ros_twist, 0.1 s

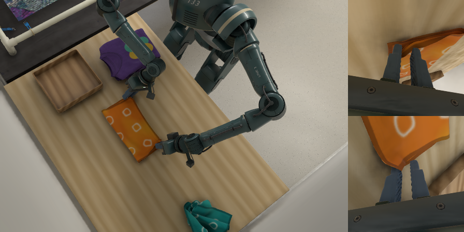R 449 74 829, 58 -18 -79, 80 -6 60, 14. L 465 331 827, 32 -55 -77, 90 -7 42, 15. Base. Camera 789 751 2298, -28 -30 -91, -80 60 4

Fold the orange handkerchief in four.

right_twist: {linear: {x: -0.036, y: 0.000, z: 0.020}, angular: {x: 0.02, y: 0.12, z: 0.00}}
right_gripper: {position: 0.014}
left_twist: {linear: {x: -0.056, y: 0.022, z: 0.000}, angular: {x: 0.00, y: 0.00, z: 0.00}}
left_gripper: {position: 0.015}
cmd_vel: {linear: {x: 0.000, y: 0.000}, angular: {z: 0.00}}
